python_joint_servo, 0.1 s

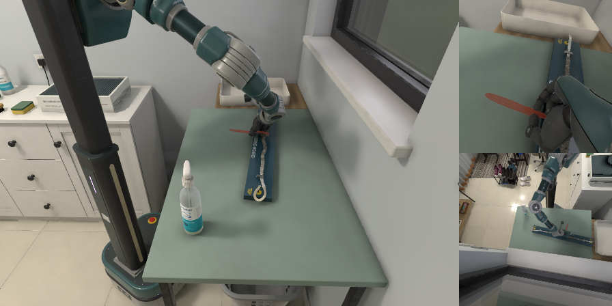R joints 6 64 -44 73 -51 35 127, 384 -355 22, -20 39 -90, 94 32 -7, 1, tips 18 34 107, 19 56 108, 6 45 63, -10 43 56, -22 42 51. Torso joints 896. Base. Camera -494 -846 638, 67 46 -58, 56 -83 -1
arm.servo_j([0.102, 1.112, -0.774, 1.271, -0.899, 0.605, 2.219])
arm.gripper.move(0.001)
arm.move_thumb(0.018, 0.034, 0.107)
arm.move_index(0.019, 0.056, 0.108)
arm.move_middle(0.006, 0.045, 0.063)
arm.move_ring(-0.010, 0.043, 0.056)
arm.move_little(-0.022, 0.042, 0.051)
torso.move(0.896)
base.move(0.000, 0.000, 0.000)

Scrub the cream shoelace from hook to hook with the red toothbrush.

arm.servo_j([-0.018, 1.157, -0.709, 1.296, -0.800, 0.605, 2.117])
arm.gripper.move(0.000)
arm.move_thumb(0.020, 0.049, 0.099)
arm.move_index(0.022, 0.041, 0.098)
arm.move_ring(-0.010, 0.044, 0.056)
arm.move_little(-0.021, 0.041, 0.051)
